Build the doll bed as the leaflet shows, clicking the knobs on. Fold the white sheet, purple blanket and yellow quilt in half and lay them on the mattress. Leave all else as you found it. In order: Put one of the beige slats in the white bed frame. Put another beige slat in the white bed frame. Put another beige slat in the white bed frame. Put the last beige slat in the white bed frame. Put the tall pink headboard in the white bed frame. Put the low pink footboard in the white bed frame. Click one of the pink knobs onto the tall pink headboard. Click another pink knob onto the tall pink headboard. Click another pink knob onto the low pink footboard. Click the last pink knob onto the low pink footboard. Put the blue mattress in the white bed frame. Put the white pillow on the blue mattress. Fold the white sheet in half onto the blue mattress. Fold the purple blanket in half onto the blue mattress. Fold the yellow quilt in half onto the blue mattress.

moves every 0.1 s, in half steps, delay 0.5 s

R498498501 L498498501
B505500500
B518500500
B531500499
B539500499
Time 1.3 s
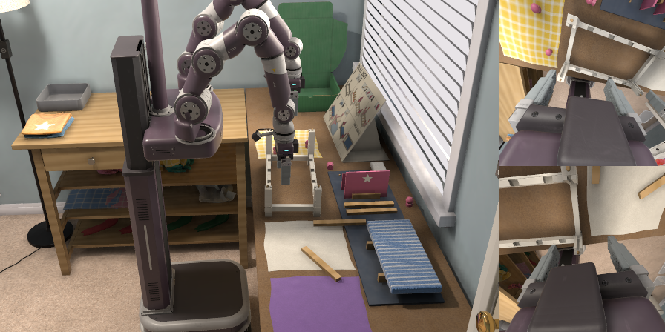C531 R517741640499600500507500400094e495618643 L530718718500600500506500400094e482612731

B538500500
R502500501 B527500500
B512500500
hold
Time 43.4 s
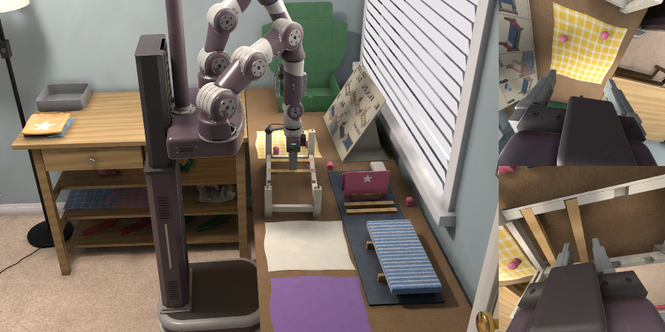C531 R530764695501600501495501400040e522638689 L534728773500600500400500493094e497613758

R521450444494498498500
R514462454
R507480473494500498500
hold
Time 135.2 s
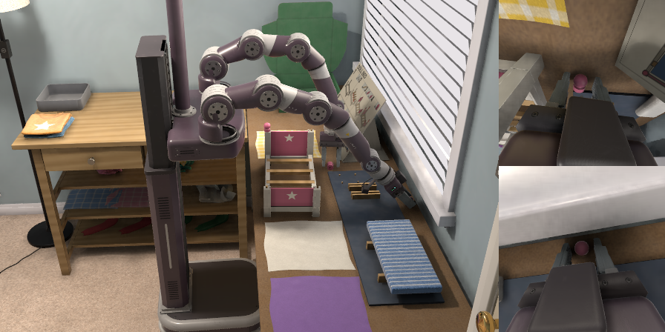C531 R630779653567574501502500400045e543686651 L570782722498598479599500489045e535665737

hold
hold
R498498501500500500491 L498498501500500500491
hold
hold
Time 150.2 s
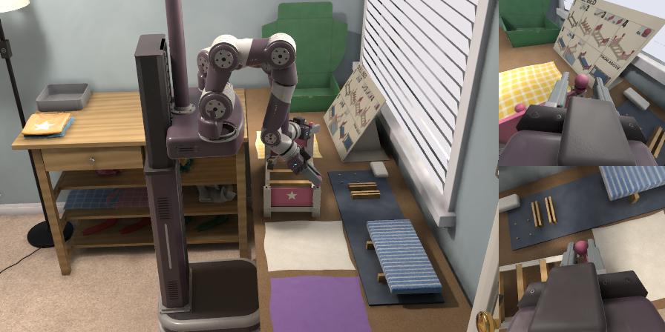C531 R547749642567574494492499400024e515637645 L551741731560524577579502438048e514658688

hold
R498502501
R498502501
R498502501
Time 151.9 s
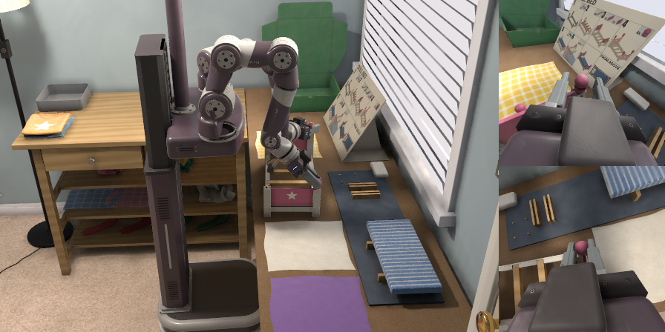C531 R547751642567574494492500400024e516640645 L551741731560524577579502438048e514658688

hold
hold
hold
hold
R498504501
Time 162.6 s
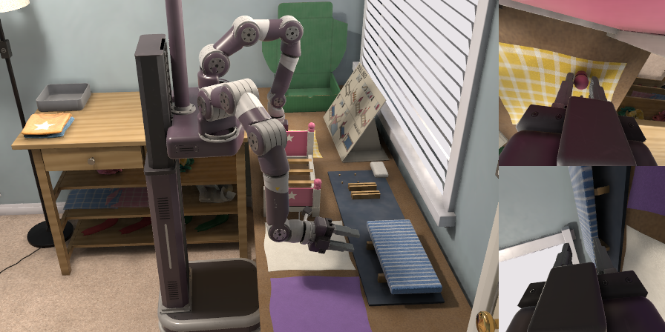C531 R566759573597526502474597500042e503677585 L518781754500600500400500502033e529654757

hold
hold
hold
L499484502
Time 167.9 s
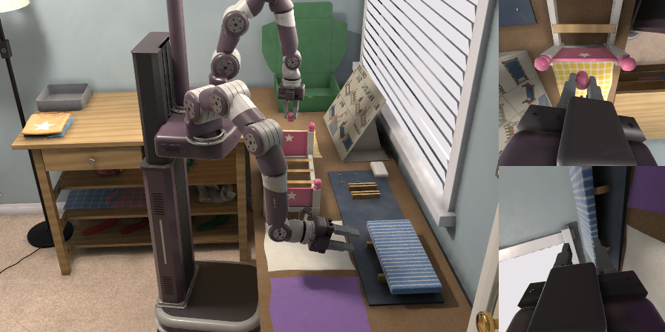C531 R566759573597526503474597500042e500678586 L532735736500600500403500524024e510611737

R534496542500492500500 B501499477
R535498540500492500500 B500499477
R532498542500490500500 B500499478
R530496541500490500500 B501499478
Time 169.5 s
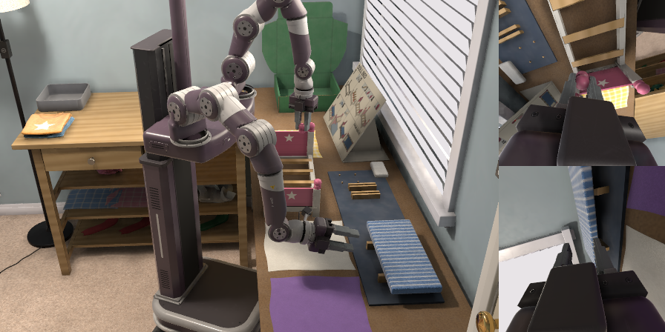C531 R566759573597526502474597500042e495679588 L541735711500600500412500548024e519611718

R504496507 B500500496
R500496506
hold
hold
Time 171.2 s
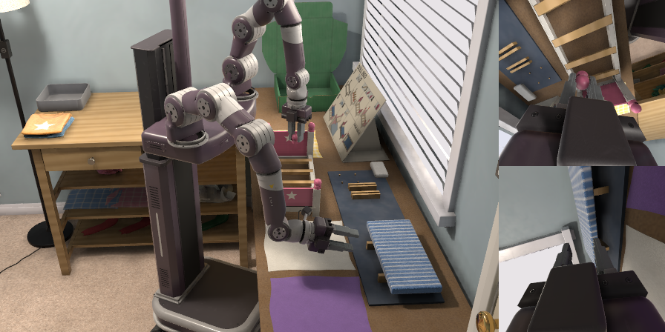C531 R566759573597526502474597500042e494679589 L532736691501600501417500556024e515612703

L458506433498508501500
L458508433498508501500
L458512433498506501500
L457514437498506501500
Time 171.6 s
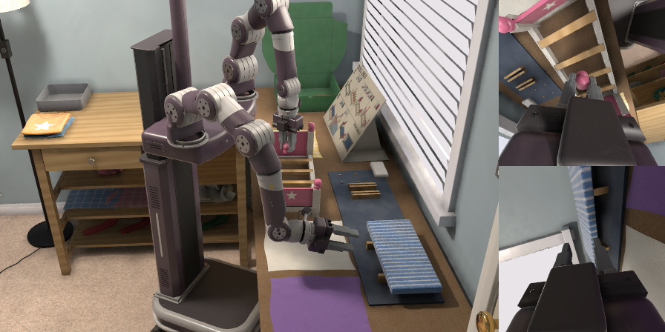C531 R566759573597526502474597500042e494679589 L523738676501600501421500561024e509614693

L460512441
L466510451498504501500
L476506467
L485504479500502500500
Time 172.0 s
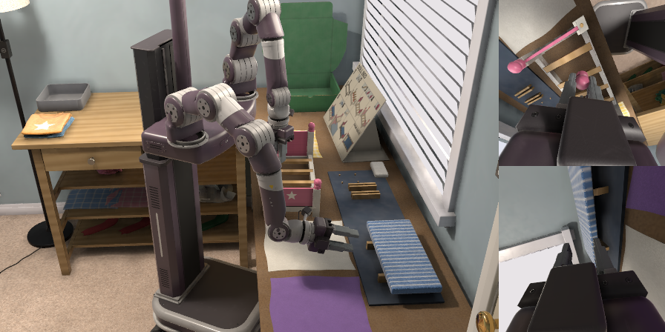C531 R566759573597526502474597500042e494679589 L514740660501600500425500566024e503617683

L492502492
hold
hold
hold
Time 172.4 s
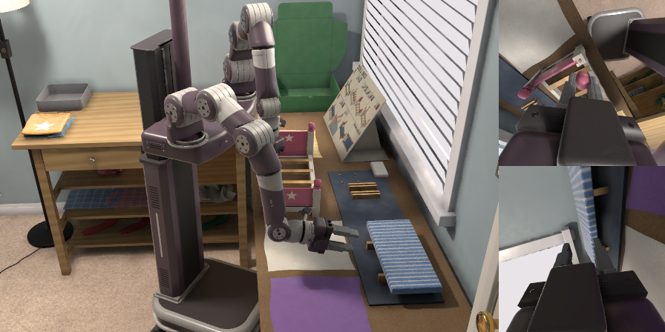C531 R566759573597526502474597500042e494679589 L506743647500600500427500569024e498622675

L499500502
L502504501
L504508501
L503510503
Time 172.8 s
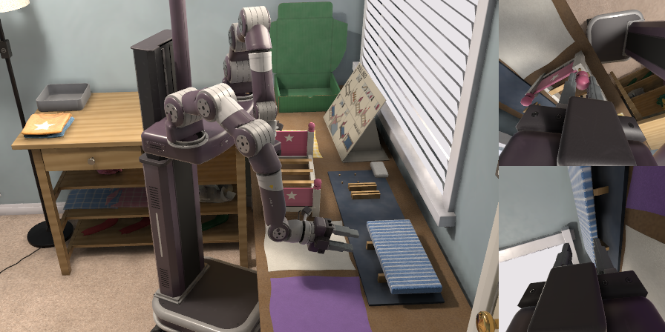C531 R566759573597526502474597500042e494679589 L504744644500600500428500569024e496623673

L501510502
L502508501
L502508501
L501508502
L499506502
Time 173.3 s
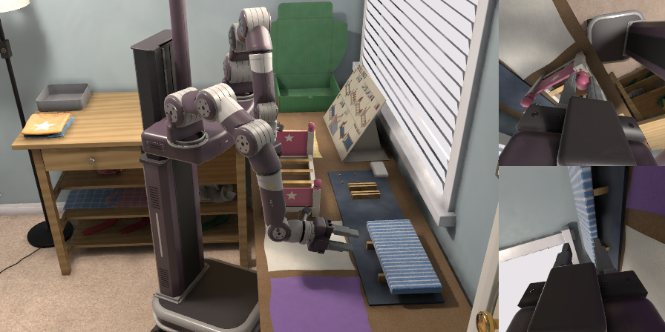C531 R566759573597526502474597500042e494679589 L504745644500600500428500569024e497624673

L499506502
L499506502
L499504504
L499502504
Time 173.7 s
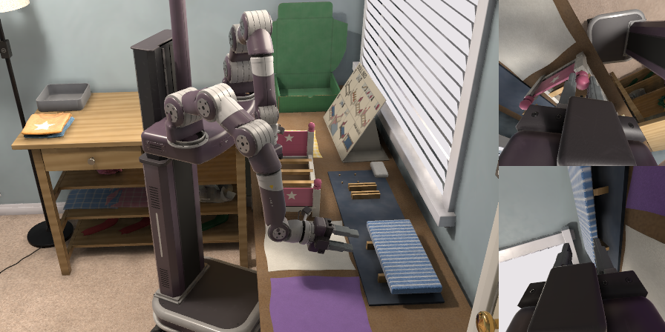C531 R566759573597526502474597500042e494679589 L505747644500600501428500569024e497626671

L499502502
L499502502
L499502502
L499502502
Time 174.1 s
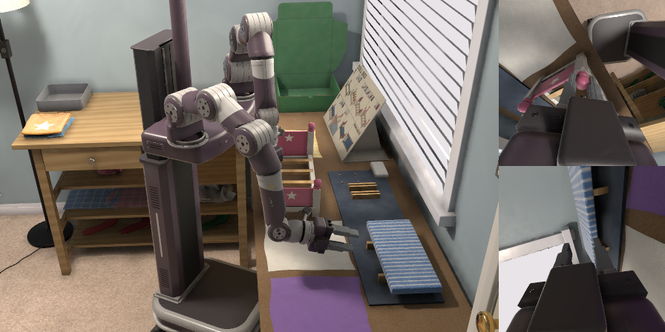C531 R566759573597526502474597500042e494679589 L505749644500600500428500569024e498627670

L498502501
L497502503
L499502504
hold
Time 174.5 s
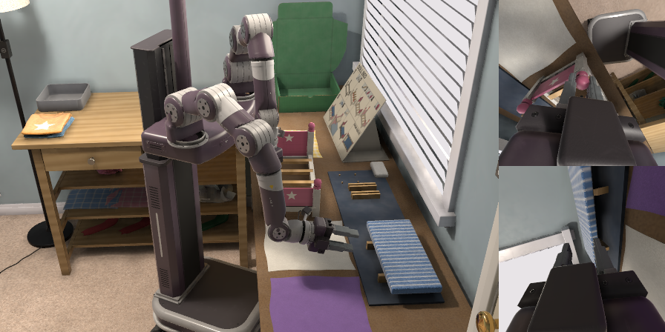C531 R566759573597526502474597500042e494679589 L505750644500600500428500569024e498628670

L499502502
L499502502
L499498502
hold
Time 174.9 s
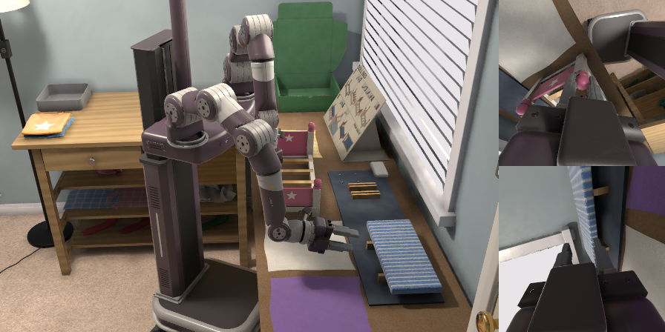C531 R566759573597526502474597500042e494679589 L505751644500600500428500569024e498628669

hold
hold
hold
hold
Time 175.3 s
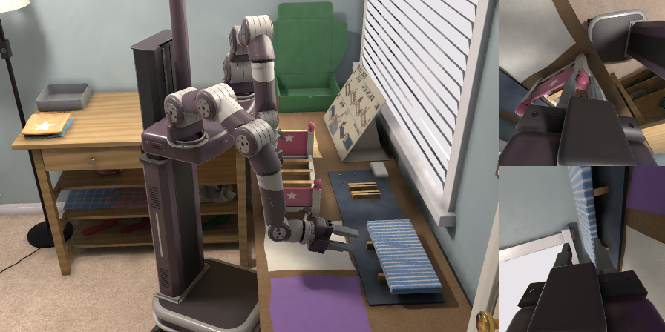C531 R566759573597526502474597500042e494679589 L505751644500600500428500569024e498629669

hold
L499500504
L499502504
L499504502
L498504501
L498504501
hold
L499500502
L499500502
L499502502
L499506502
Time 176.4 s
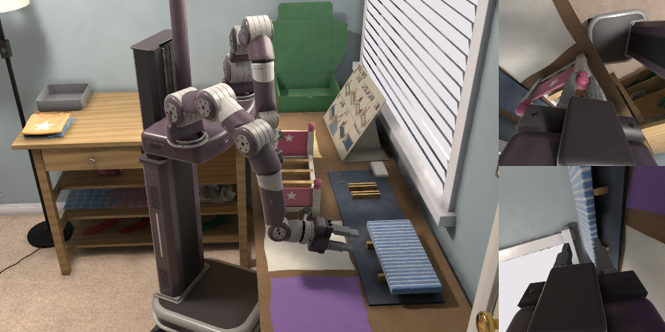C531 R566759573597526502474597500042e494679589 L505752644500600501428500569024e498629669

L499508502
L499508502
L499510502
hold
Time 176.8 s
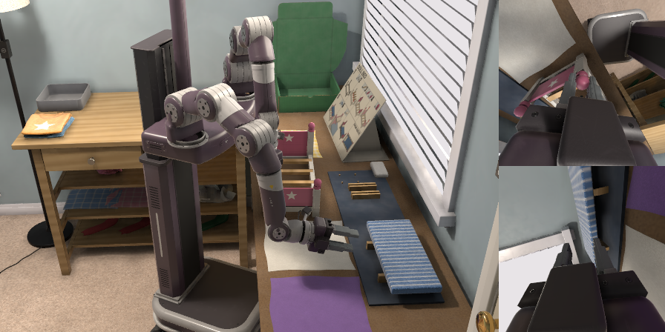C531 R566759573597526502474597500042e494679589 L505752644500600500428500569024e498629669

L499512502
L499512504500500500500
hold
L499510504
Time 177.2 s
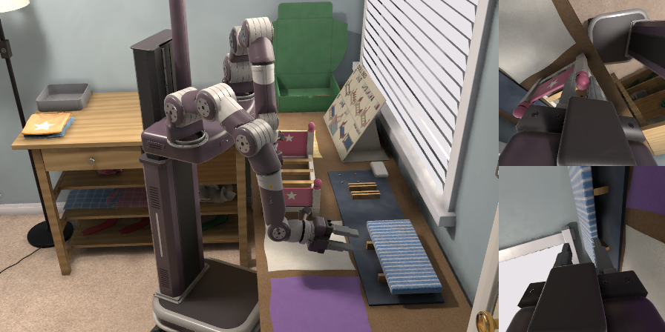C531 R566759573597526502474597500042e494679589 L505753644500600500428500569024e498630668

hold
R499498502 L499498502
hold
hold
hold
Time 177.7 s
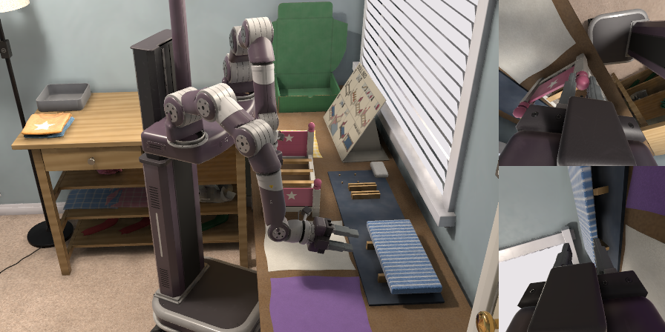C531 R566759573597526502474597500042e494679589 L505753644500600500428500569024e498630668

hold
hold
L499496502
hold
hold
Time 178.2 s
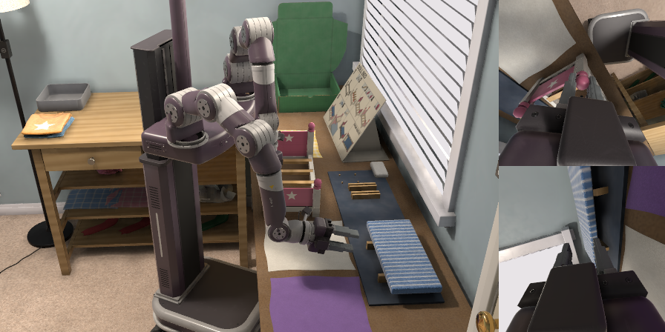C531 R566759573597526502474597500042e494679589 L505753644501600500428500569024e498630668

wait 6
L497498503500500500524
hold
L499498502
hold
hold
hold
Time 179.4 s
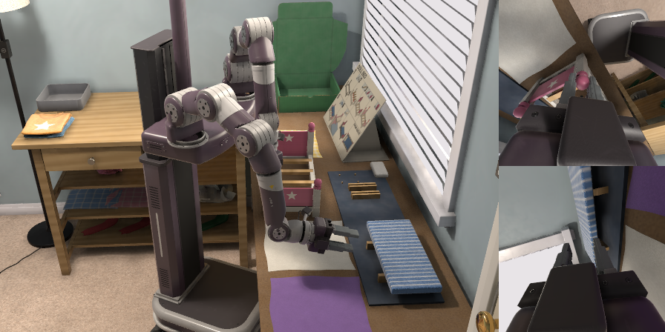C531 R566759573597526502474597500042e494679589 L505753644500600500428500569024e498630668

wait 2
R499498502 L499484504
R501500502 L499468504
R503500503 L504452507
R505500504 L511444511500500500504
R508502502 L530454520500494500500
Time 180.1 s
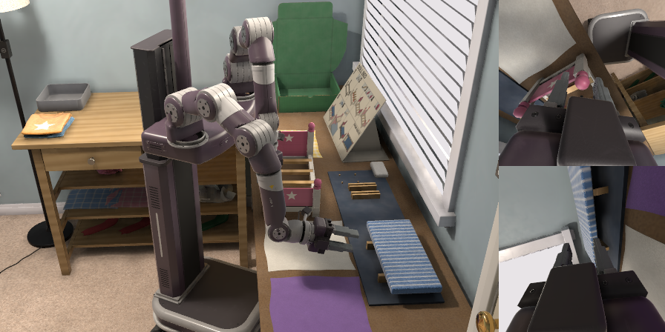C531 R566759573597526502474597500042e494679589 L505753644500600500428500569048e498630668

R508502502 L549474532500488500505
R505504504 L564490540500486500500
R505504504 L570498548500484500504
R506502502 L572500548501484498500
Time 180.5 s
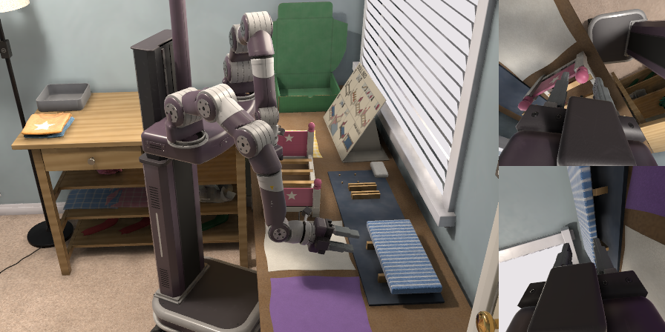C531 R566759573597526502474597500042e494680589 L505747644500600500428500569048e498625672

R506502502 L572500547501484498504
R505502504 L572500547501484498500
R507502504 L574502549501484498504
R508502502 L574502549500486500500
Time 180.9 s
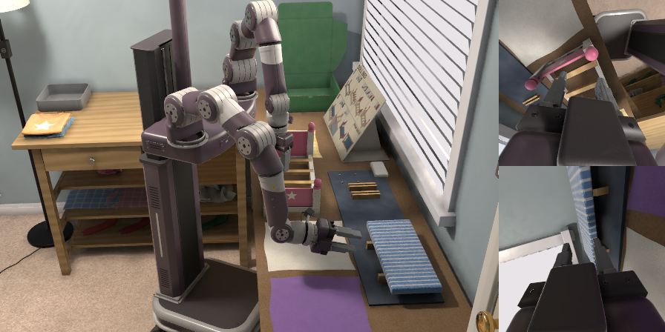C531 R568760573597526502474597500042e495681589 L515740650500600500423500564057e503620679

R506502502 L574502547501486498503
R506502502 L573506545501484496500
R506502502 L573512545501484496503
R506502502 L575520545501484496500
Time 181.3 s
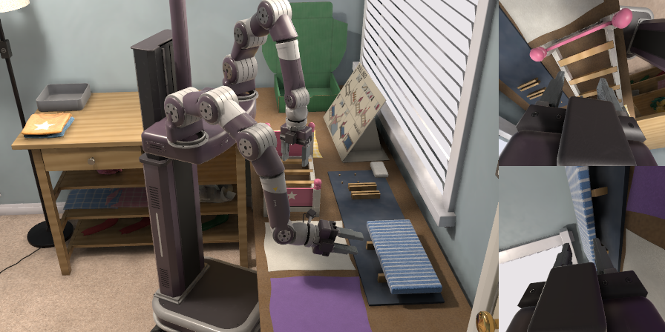C531 R570761573597526502474597500042e496683590 L531740660500600499416500554065e513620686

R506502502 L573524543500484494500
R506502502 L573526543500484494500
R505502504 L573526543500484494505
R505502504 L573526543500486494500
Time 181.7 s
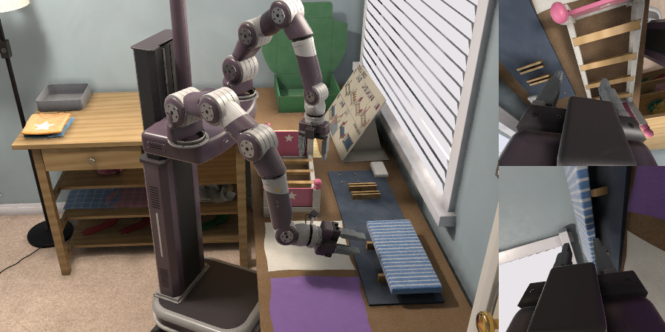C531 R572762573597526502474597500042e496684590 L548741670500600499410501545072e523621692

R506502502 L573526543500486494503
R508502502 L571526542500484494500
R506502502 L571526542500484494500
R506504502 L574526541500484494500
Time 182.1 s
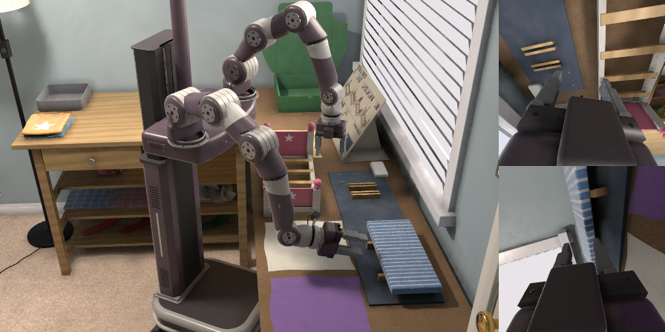C531 R573763573597526502474597500042e497685591 L564746679503600499406503534075e533627697

R506504502 L576526541500484494505
R506502502 L575526543500484494500
R506500502 L571524542500486494500
R504502501 L564522538500486494500
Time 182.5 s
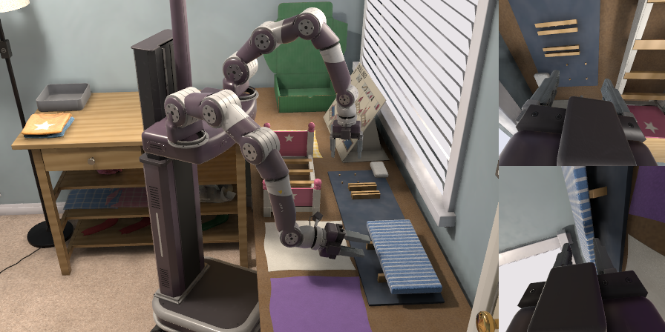C531 R575764573597526502474597500042e498687592 L580752688506600499403506523083e543634702

R504502501498498499500 L554520531499488496500
L539514523501492496500
R500498500500500500500 L523508515501494496506
L511502507
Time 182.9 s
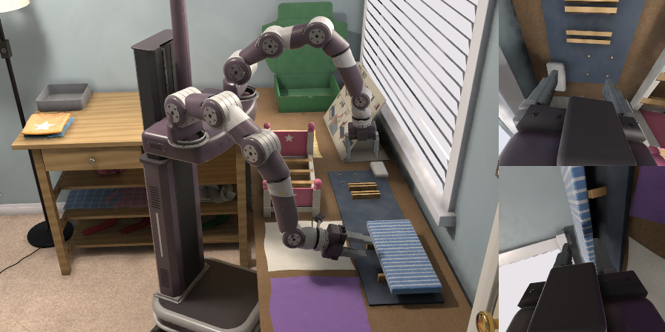C531 R577766573597526502474597500042e498689592 L596758697509600499401509511088e551643708

R498498501 L503500503501500498496
L498500501500500500500
L498498501
hold
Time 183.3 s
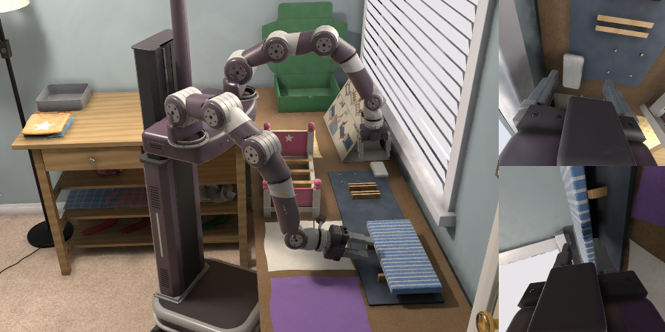C531 R578766573597526502474597499042e499690592 L608762703511599500401511503088e556652712

hold
hold
hold
hold
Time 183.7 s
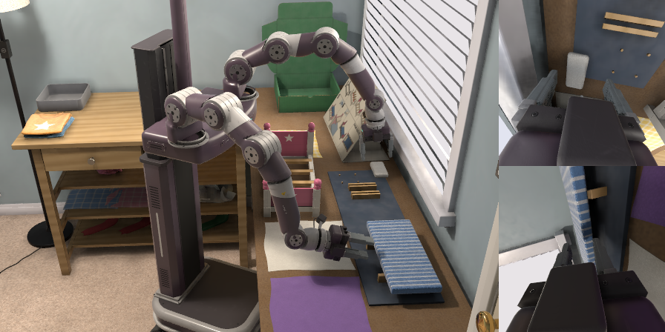C531 R578766573597526502474597499042e499690592 L610763704512599500401512502090e557653713

L498498499
R498498499 L497498497
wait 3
R500500500500500500503 L499506502
R504504501500500500497 L504518501500498500496
R508508502 L506532502
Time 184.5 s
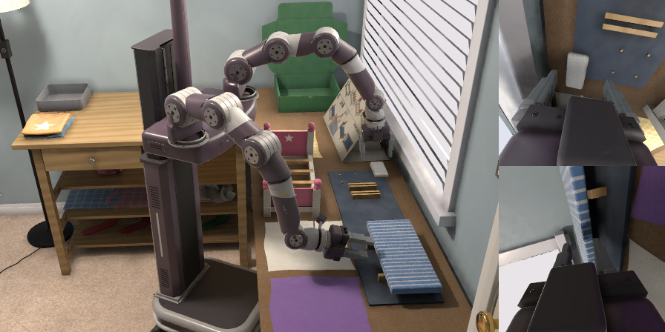C531 R578766573597526502474597499042e499690592 L610763704512599500401512502090e557653713

R510510503 L510540503501496498497
R510510501 L510542503
R508510502501498498500 L508538502498498499500
R504506501 L504526501498498499500
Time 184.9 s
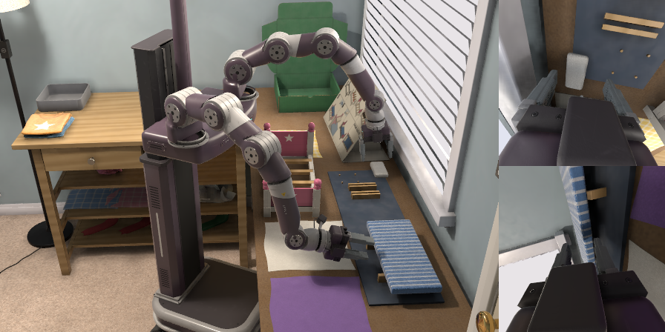C531 R578767573597526502474597499045e499690592 L610764704512599500401512502090e557653713

R502502501500500500503 L502514501
R500500500 L500506500
R498498499500500500496
hold
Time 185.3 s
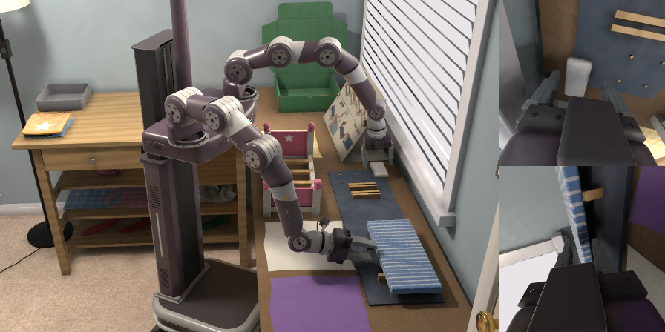C531 R581769573597526502474597499039e499694593 L612773704512599500401512499083e559662712

hold
hold
hold
hold
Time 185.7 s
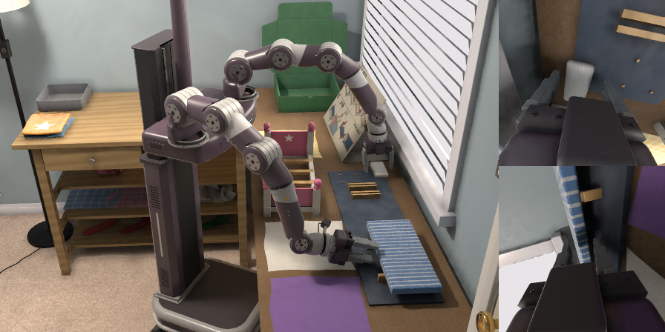C531 R581770573597526503474597499042e499696594 L613776704512599500401512499083e560666713

R501498502
R506500502 L499500502
R508500502 L500502500
R508498500 L500504500
R510498501
R510500503 L498502501
R508500502 L498502501
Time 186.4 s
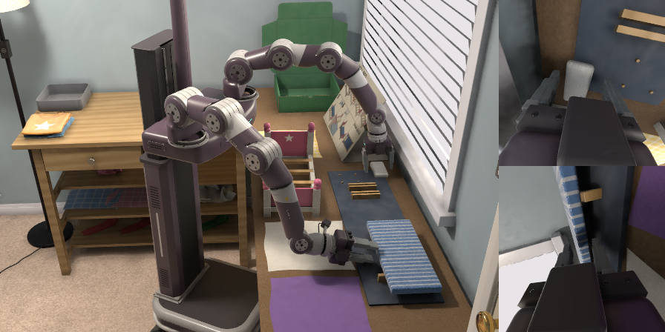C531 R582770573597526503474597499038e499696594 L613776704512599500401512499083e560666713

R508498500 L500502500
R510498501 L500502500
R510500503 L500502500
R508500502 L499502502
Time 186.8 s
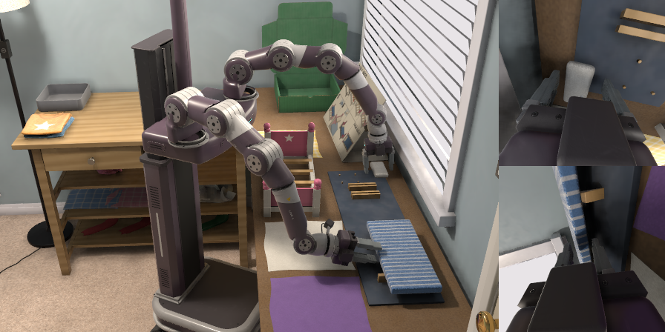C531 R584771573597526503474597499038e500697595 L613777704512599500401512499083e560667713

R506498500
L498500499
hold
hold
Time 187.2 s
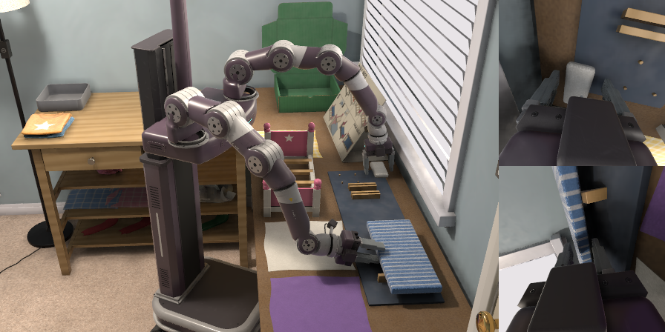C531 R587771573597526503474597499038e501699595 L613778704512599500401512499083e560668713

hold
L498498501
L498500501
L498502499499500502500
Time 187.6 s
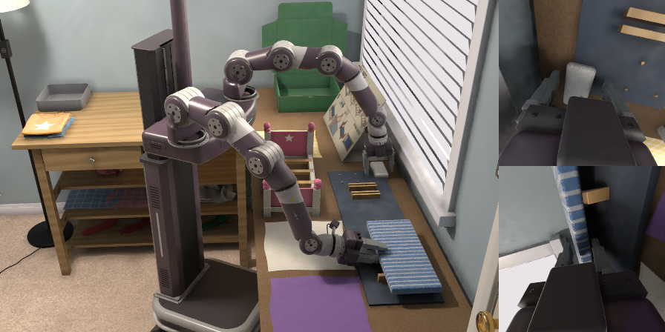C531 R588771573597526503474597499038e501700596 L613779704512599500401512499083e561669713

L498504499
L498504499
L498502499501500502500
L498502499
L498500499
L498498501
hold
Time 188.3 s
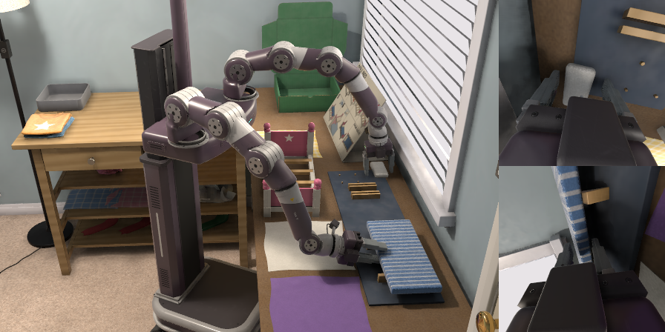C531 R588771573597526503474597499038e501700596 L613780704511599500401511499083e561670713

hold
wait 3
R498494501501500496492 L498498499501500498485
R499490502500500494486 L498498499501500498476
R500490500500500492500
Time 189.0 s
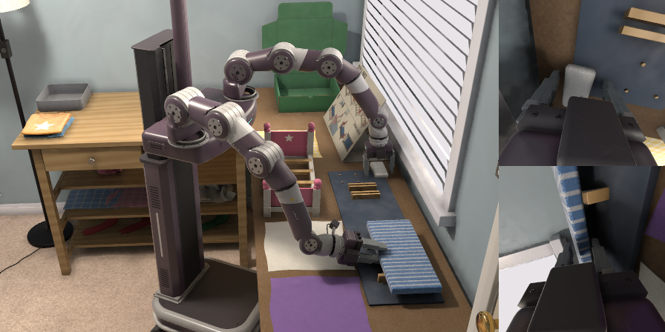C531 R588771573597526503474597499038e501700596 L613780704510599500401510499083e561671712

R500488500500500492494 L498498501498500499492
R499488502500500492500
R499488502500500492490 L498498501500500500490
R499490502500500492490
R498488499500500492490
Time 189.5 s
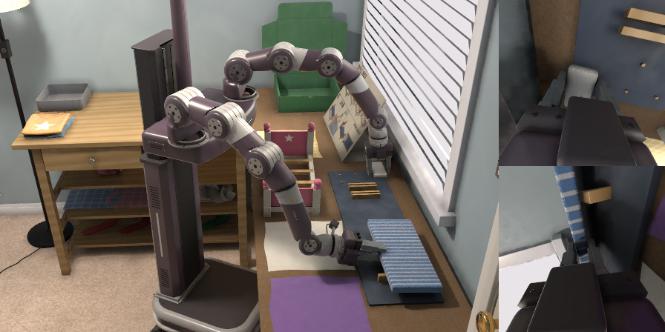C531 R588770573597523503477597499025e501701596 L613780704511599501401511499059e561671712

R498490499502500494500
hold
hold
R498498501
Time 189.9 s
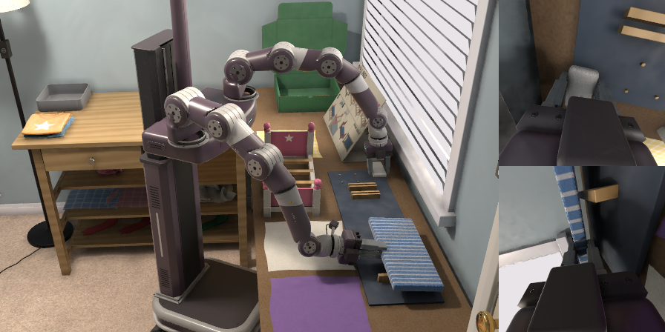C531 R589769573598517503483599500022e500702596 L613780704511599500401511499052e561671713

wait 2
R498490501 L496486501
R496480501 L494474500
R494466500 L492458500
R492456500 L490446499
